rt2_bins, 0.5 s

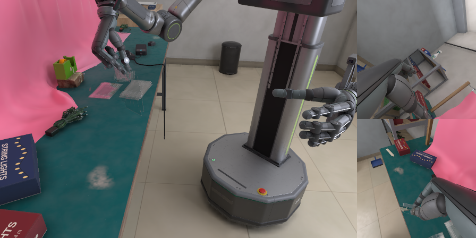R 711 -176 930, -36 44 -82, 92 -1 -40, 0, tips 18 47 149, 19 64 150, 7 53 77, -12 50 68, -26 49 62. L 638 343 989, 77 -64 2, -64 -76 -11, 114, tips 18 13 147, 25 -124 148, 5 -124 149, -15 -125 145, -33 -123 122. Camera 1132 518 1232, -59 -61 -52, -73 68 3

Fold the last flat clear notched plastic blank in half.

0 128 128 128 129 129 128 255 128 128 128 128 128 128 128 128 128 128 128 128 128 128 128 128 128 128 128 128 128 0 128 128 128 128 128 128 128 128 128 128 128 128 128 128 128
